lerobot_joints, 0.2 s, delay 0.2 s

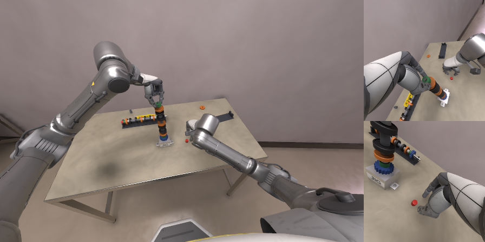R joints 21 30 -39 121 14 -84 50, 574 -144 809, -1 9 -100, 100 10 0, 16, tips 15 28 134, 17 73 136, 7 47 80, -11 43 72. L joints 59 32 -35 120 62 -93 38, 585 4 1063, -10 -9 -99, -72 69 0, 8, tips 16 -34 134, 17 -68 136, 7 -48 68, -11 -47 60. Torso joints 703. Base. Camera 135 -16 1403, 68 -13 -72, -19 -98 0
{"right_j1.pos": 21.0, "right_j2.pos": 30.3, "right_j3.pos": -38.6, "right_j4.pos": 120.6, "right_j5.pos": 14.3, "right_j6.pos": -84.3, "right_j7.pos": 50.2, "right_grip.pos": 15, "right_thumb_x.pos": 14.8, "right_thumb_y.pos": 27.8, "right_thumb_z.pos": 134.0, "right_index_x.pos": 16.6, "right_index_y.pos": 73.2, "right_index_z.pos": 135.5, "right_middle_x.pos": 6.6, "right_middle_y.pos": 46.8, "right_middle_z.pos": 80.4, "right_ring_x.pos": -10.6, "right_ring_y.pos": 43.1, "right_ring_z.pos": 71.6, "left_j1.pos": 58.7, "left_j2.pos": 31.6, "left_j3.pos": -34.8, "left_j4.pos": 120.4, "left_j5.pos": 61.6, "left_j6.pos": -92.5, "left_j7.pos": 38.5, "left_grip.pos": 8, "left_thumb_x.pos": 15.8, "left_thumb_y.pos": -34.0, "left_thumb_z.pos": 134.2, "left_index_x.pos": 16.6, "left_index_y.pos": -68.1, "left_index_z.pos": 135.6, "left_middle_x.pos": 7.4, "left_middle_y.pos": -48.3, "left_middle_z.pos": 67.9, "left_ring_x.pos": -10.7, "left_ring_y.pos": -46.7, "left_ring_z.pos": 60.3, "t1.pos": 703.4, "forward.pos": 0.0, "left.pos": 0.0, "turn_left.pos": 0.0}

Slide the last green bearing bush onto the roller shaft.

{"right_j1.pos": 21.0, "right_j2.pos": 30.3, "right_j3.pos": -38.6, "right_j4.pos": 120.6, "right_j5.pos": 14.3, "right_j6.pos": -84.3, "right_j7.pos": 50.2, "right_grip.pos": 16, "right_thumb_x.pos": 14.7, "right_thumb_y.pos": 27.7, "right_thumb_z.pos": 134.0, "right_index_x.pos": 15.5, "right_index_y.pos": 73.7, "right_index_z.pos": 135.6, "right_middle_x.pos": 6.2, "right_middle_y.pos": 46.8, "right_middle_z.pos": 79.9, "right_ring_x.pos": -10.6, "right_ring_y.pos": 42.9, "right_ring_z.pos": 71.0, "left_j1.pos": 57.6, "left_j2.pos": 31.5, "left_j3.pos": -34.6, "left_j4.pos": 120.2, "left_j5.pos": 61.6, "left_j6.pos": -91.6, "left_j7.pos": 38.2, "left_grip.pos": 10, "left_thumb_x.pos": 15.7, "left_thumb_y.pos": -31.9, "left_thumb_z.pos": 134.0, "left_index_x.pos": 16.6, "left_index_y.pos": -69.1, "left_index_z.pos": 135.6, "left_middle_x.pos": 7.3, "left_middle_y.pos": -48.1, "left_middle_z.pos": 67.8, "left_ring_x.pos": -10.7, "left_ring_y.pos": -46.8, "left_ring_z.pos": 60.3, "t1.pos": 703.5, "forward.pos": 0.1, "left.pos": 0.2, "turn_left.pos": 0.0}
